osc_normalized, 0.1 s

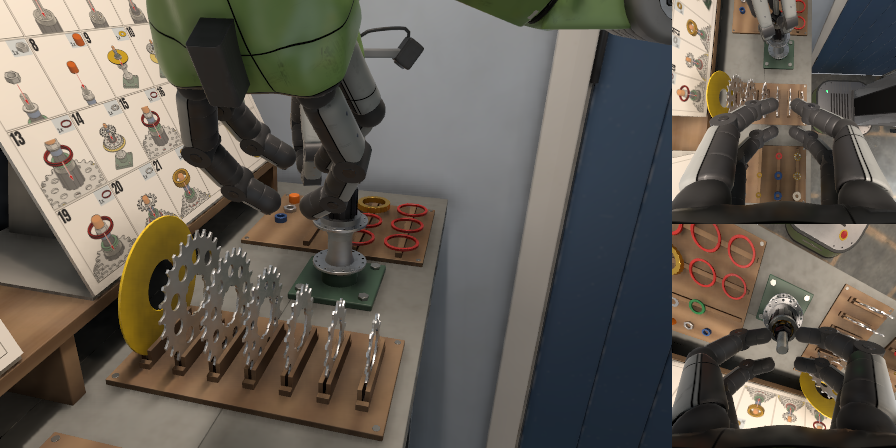R 531 -64 118, 0 0 -100, -41 91 0, 23, tips 18 -19 131, 18 19 131, -18 18 130, -18 -19 130. L 498 129 190, 0 -53 -85, -100 0 0, 12, tips 18 14 147, 18 -14 146, -18 -14 146, -18 14 146. Base. Camera 397 435 300, 22 -89 -41, -97 -24 2

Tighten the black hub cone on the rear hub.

[-0.018, 0.014, -0.003, 0.000, 0.002, 0.337, 0.64, 0.000, 0.000, 0.000, 0.000, 0.000, 0.000, 0.000, 0.000, 0.000, 0.000, 0.000, 0.000, 0.000, 0.000, 0.000, 0.000, 0.000, 0.000, 0.80, 0.000, 0.000, 0.000, 0.000, 0.000, 0.000, 0.000, 0.000, 0.000, 0.000, 0.000, 0.000, 0.000, 0.000, 0.000]
